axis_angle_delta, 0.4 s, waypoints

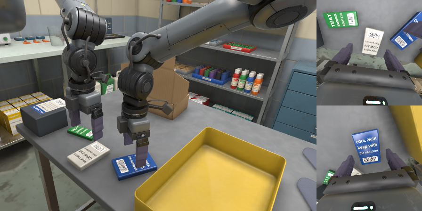R 298 -159 62, 0 -1 -100, -54 -84 1, 94. L 257 -9 100, 0 0 -100, -8 -100 0, 94. Base. Camera -85 -447 451, 77 45 -45, 53 -84 7

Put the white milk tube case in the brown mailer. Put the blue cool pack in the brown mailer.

right position: 0.0 0.0 -2.4; rotation: 0.68 -0.46 0.57 0.2; gripper: 9.3
left position: -0.7 -1.1 -6.0; rotation: -0.05 0.23 -0.97 0.9
base: 0.0 0.0 0.0
